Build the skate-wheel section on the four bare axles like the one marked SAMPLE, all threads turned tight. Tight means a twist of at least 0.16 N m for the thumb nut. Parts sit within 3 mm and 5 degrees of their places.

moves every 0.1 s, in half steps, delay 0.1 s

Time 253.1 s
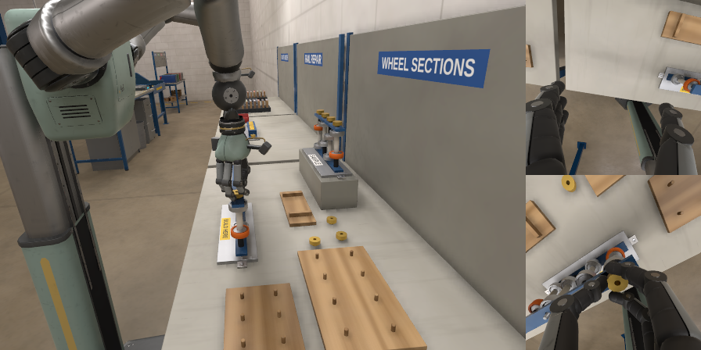C521 R482580433500600500441500419022t500485644i523499640m500525647r477499640e484471369 L470547557500600500517500401126t500576645i523426647m500426647r477426647e408457593

R495498491502610501500e499510491
R495498491503610499500e498510488
R492498493503610499500e499512493
R492498494501612498500e501512492
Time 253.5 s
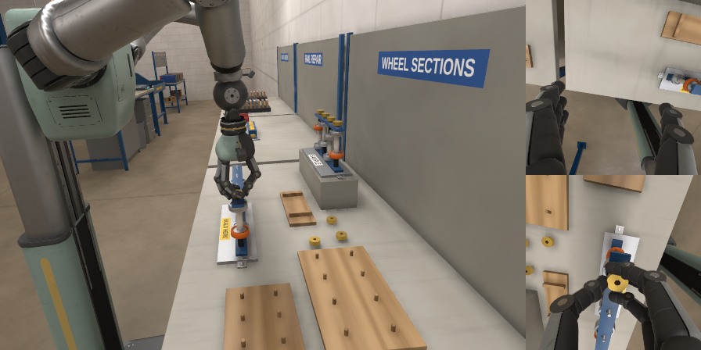C521 R482580432500600500401500489022t500485644i523499640m500525647r477499640e483474367 L470547557500600500517500401126t500576645i523426647m500426647r477426647e408457593

R492498494500612500500e502510496
R491498496502610501500e500508496
R490498498503612499500e500510496
R488498497501612498500m500469489e502510501
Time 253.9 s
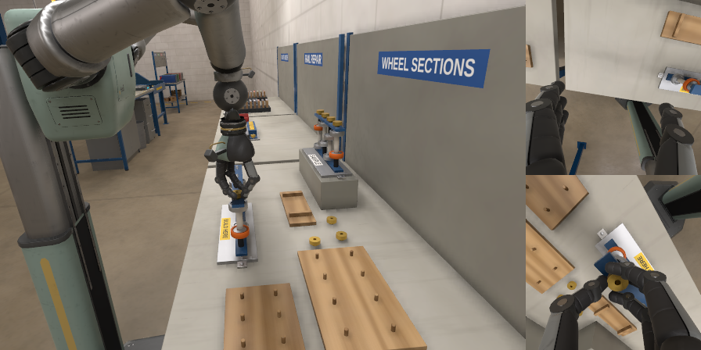C521 R482580431500600500425500566022t500486643i523498640m500525648r477499640e483476365 L471547556500600500517500401126t500576645i523426647m500426647r477426647e408457593

R492498503501612498500e504510502
R494500504502614501500
R491500505502612501500t500525486i500499499m500467487r500499500
R491500507501612498500t500525487i500503502m500467487e506508507
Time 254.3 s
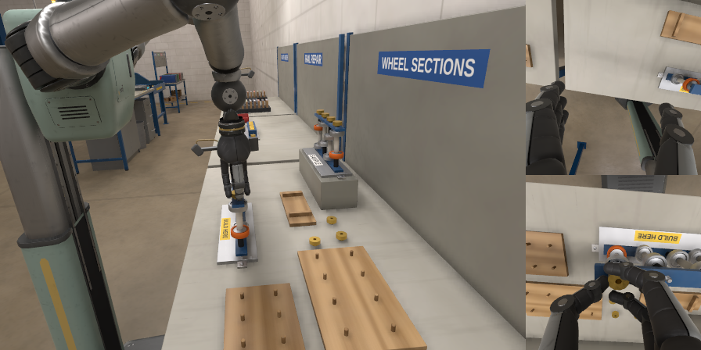C521 R481580430499600500499500600022t500487643i523496639m500526648r477499640e483478363 L470546556500600500517500401126t500576645i523426647m500426647r477426647e408457593

R495500507501604498500e504500510
R498500506500566500500t500524488i500501501m500468488e504502506
R500500506500526500500
hold
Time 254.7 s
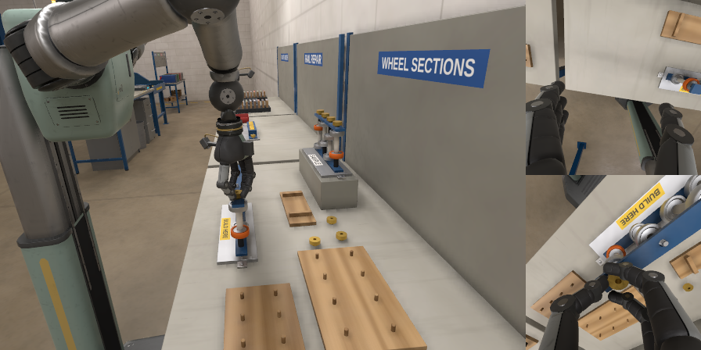C521 R481580430500600500555500583022t500486643i523496639m500526648r477498640e483479364 L470546556500600500517500401126t500576645i523426647m500426647r477426647e408457593

Rt500523489i500505503r500501501
Rt500518492i500504502m500476492
R499498508t500506498i500501501m500491498r500501500
Rt500500499i500501500m500501500r500500499
Rt500500499
Rt500500499i500503501r500501500
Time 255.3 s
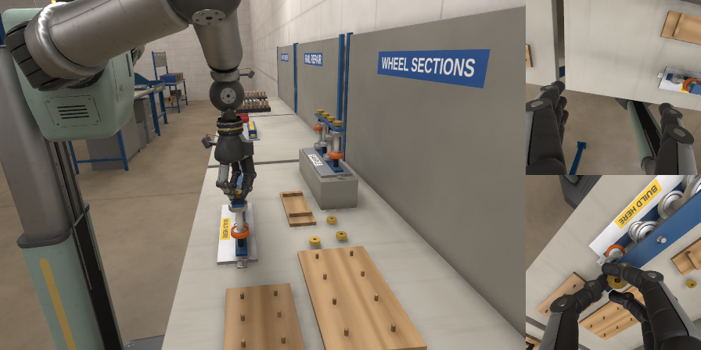C521 R481580430500600500556500583025t500483644i523494638m500526648r477499640e484478364 L470546556500600500517500401126t500576645i523426647m500426647r477426647e408457593

R498496506t500501499m500502500r500502500
R498488504t500500499i500506502m500504500r500504501
R501462503t500495499i500515504m500505499r500512503e491470496
R509440504500494500500t500490500i500522506m500506499r500521505e483440499
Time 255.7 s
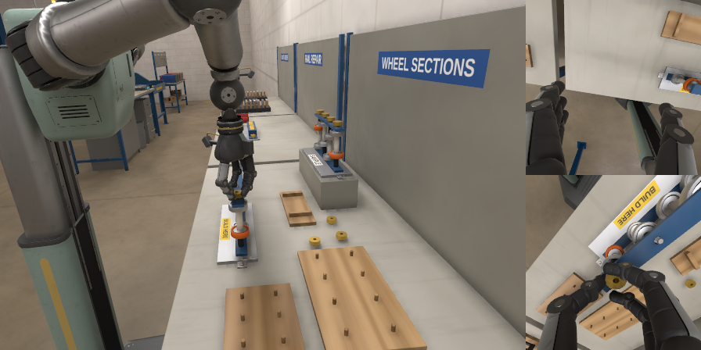C521 R481578431500600500557500582031t500480644i523498639m500529648r477501640e483476364 L470547557500600500517500401126t500576645i523426647m500426647r477426647e408457593

R538448507500472500500t500486501i500526506m500508499r500524505e486448507
R570474509500446500500t500486501i500524504m500509499r500523504e498478514
R586510512499428502500t500489500i500519502m500508499r500517502e514502525
R592538512499418502500t500494500i500512501m500504499r500511501e525524534
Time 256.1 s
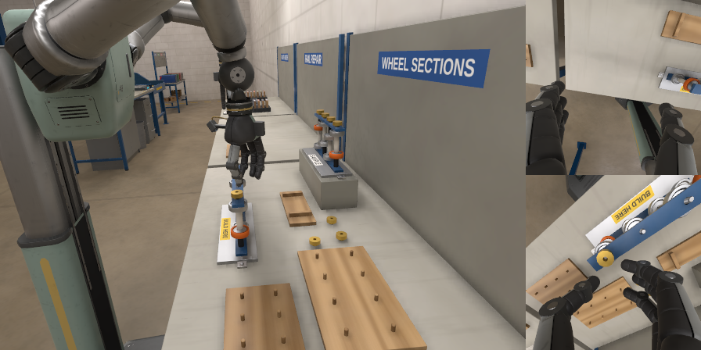C521 R492570433500600500532500595052t500468645i523526646m500537647r477527646e482469367 L470546557500600500517500401126t500576645i523426647m500426647r477426647e408457593

R586552512500408500500m500501500
R578552510501402498500m500498500
R570550509501400498500m500497500
R565550509499398497500m500497500e522516552
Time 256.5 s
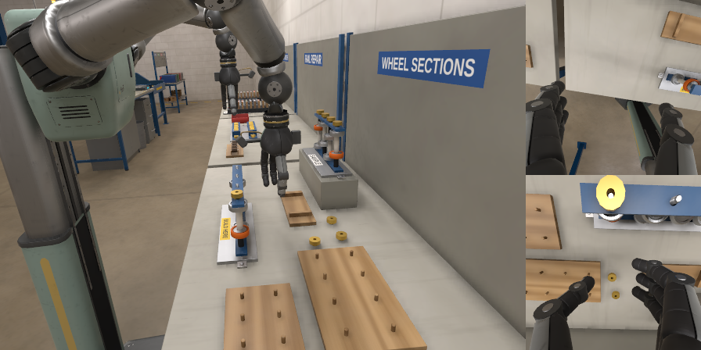C521 R511581436499600500464499593058t500464644i523534646m500539647r477534646e487475375 L471547557500600500517500401126t500576645i523426647m500426647r477426647e408457593

R565552509501398498500m500497500e520510558
R569552511501400498500m500497500e520520562
R575556511501404498500e522552552
R580558511501406498500e521576548
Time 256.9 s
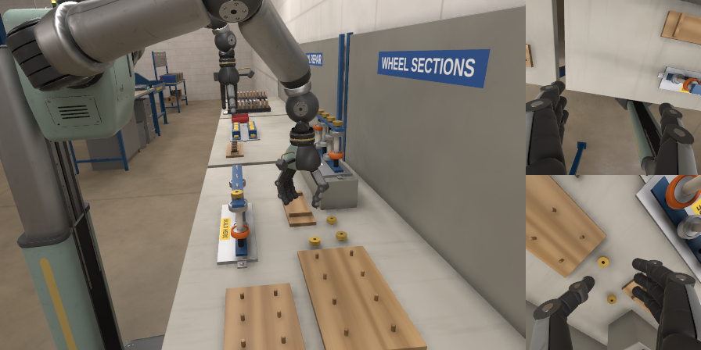C521 R526593438500600500410500543054t500464644i523534646m500536647r477534646e492481388 L470547557500600500517500401126t500576645i523426647m500426647r477426647e408457593

R581560507500416500500e518582555
R579558508500430500500e513580568
R563544509501452498500e506560565
R549530507501470498500e500550558
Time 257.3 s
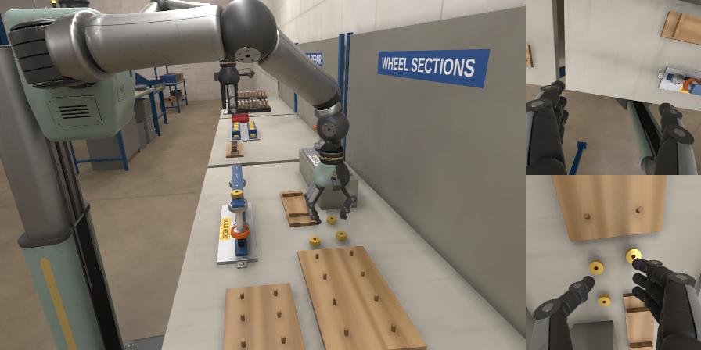C521 R544606441499600500401499486054t500464644i523534646m500535647r477534646e495497400 L470547557500600500517500401126t500576645i523426647m500426647r477426647e407457593

R526512504
R504504500501496498500
hold
hold
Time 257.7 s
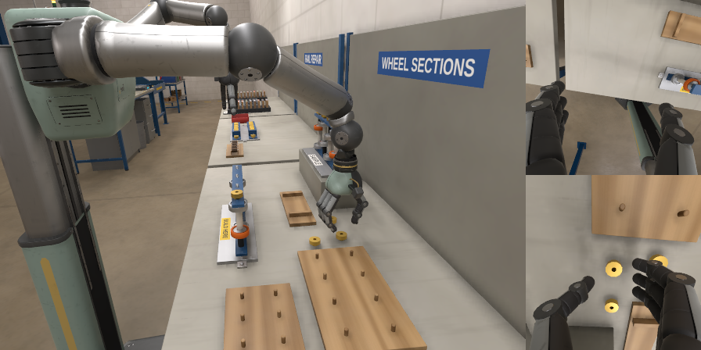C521 R550609442500600500403500477054t500464644i523534646m500535647r477534646e494500404 L470547557500600500517500401126t500576645i523426647m500426647r477426647e408457593

hold
hold
R496522498t500503500i500497500m500497500r500497500
R496544498t500507500i500493500m500493500r500493500
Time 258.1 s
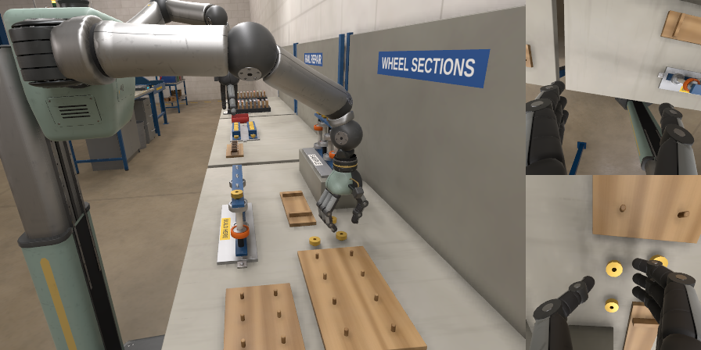C521 R550609442500600501403500477054t500464644i523534646m500535647r477534646e494501405 L470547557500600500517500401126t500576645i523426647m500426647r477426647e408457593

R496546498t500510500i500490500m500490500r500490500
R499532497t500511500i500489500m500488500r500488500e496538516
R497518497t500511500i500489500m500488500r500489500e496532509
R497508497t500507498i500497499m500496499r500496499
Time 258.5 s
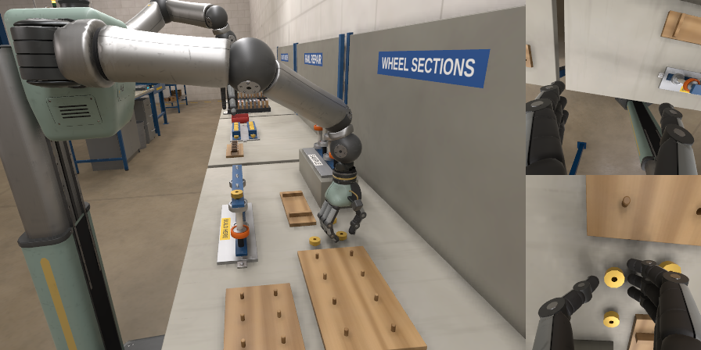C521 R550618442500600500403500477034t500473645i523524646m500524647r477524647e494508407 L470547557500600500517500401126t500576645i523426647m500426647r477426647e408457593

R497502497t500500501i500500501m500499500r500499500
Rt500499500i500498500r500498500
Rt500506499i500497500m500496500r500497500
Rt500519493i500490497m500489497r500490497
